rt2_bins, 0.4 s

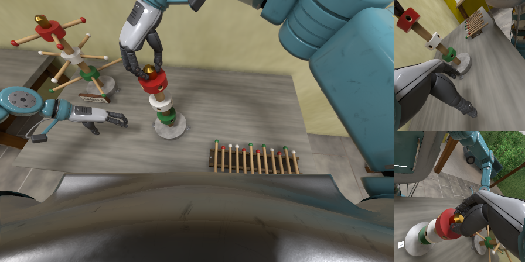R 419 129 342, -2 1 -100, -60 80 2, 23, tips 15 27 124, 22 64 125, 4 66 126. L 346 341 132, 0 0 -100, -35 94 0, 94, tips 15 8 124, 21 -101 125, 4 -102 126. Base. Head 0 65. Camera 122 1 598, 42 0 -91, 1 -100 0

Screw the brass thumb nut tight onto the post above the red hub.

0 128 129 128 128 127 56 235 128 132 126 128 126 127 128 127 127 128 128 128 128 128 128 5 128 128 128 128 128 128 128 128 128 128 128 128 128 128
